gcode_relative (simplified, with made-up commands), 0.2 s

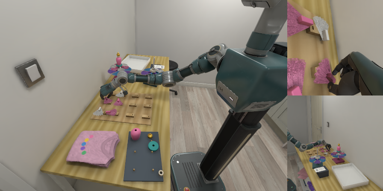R 708 -356 35, 25 -40 -88, 89 45 5, 10, tips 15 29 124, 16 64 126, 6 44 74, -10 41 66, -22 39 59. Base. Camera 526 435 634, -10 -79 -60, -99 11 2

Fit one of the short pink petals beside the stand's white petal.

G91 G1 X0.0 Y0.0 Z0.0 A0.0 B0.0 C0.0 S3.9
M100 (thumb) 0.0 4.1 1.1
M100 (index) 0.2 -4.6 0.0
